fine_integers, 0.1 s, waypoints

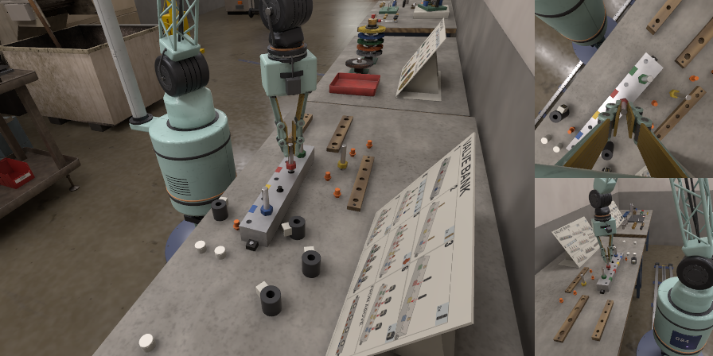R -159 -463 134, 0 0 -100, 54 -84 0, 14. Base. Camera -866 -736 582, 72 36 -59, 40 -91 -7
-15908,-46265,13352,-30115,-8905,0,1372,0,0,0

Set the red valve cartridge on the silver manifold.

-15904,-46246,12063,-30296,-8240,-15,0,61,8,-1
